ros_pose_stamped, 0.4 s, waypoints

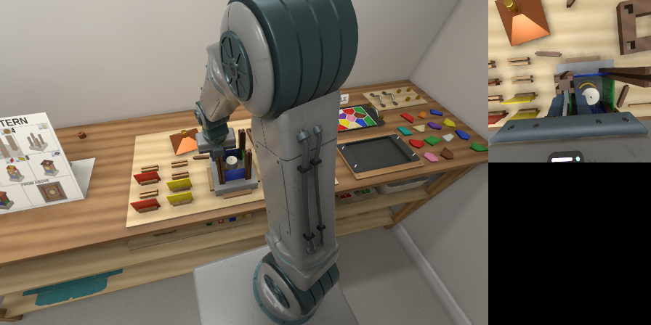R 470 77 124, 19 -1 -98, -7 -100 0, 22. Camera -3 129 682, 59 -18 -78, -29 -96 0
pose: {position: {x: 0.4696, y: 0.0773, z: 0.1235}, orientation: {x: 0.995, y: -0.033, z: 0.097, w: 0.004}}
gripper: {position: 0.0218}

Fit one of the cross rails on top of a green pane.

pose: {position: {x: 0.4490, y: 0.0055, z: 0.1671}, orientation: {x: 0.992, y: -0.111, z: 0.057, w: 0.003}}
gripper: {position: 0.0258}
